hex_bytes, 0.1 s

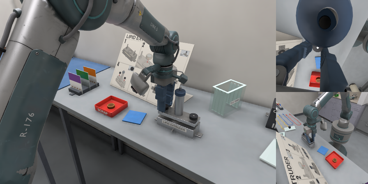R 77 400 610, -1 100 -2, -66 -2 -75, 27. Camera 473, -2 47 88, 100 4 0

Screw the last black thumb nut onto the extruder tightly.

80180080081280D9B1CE8
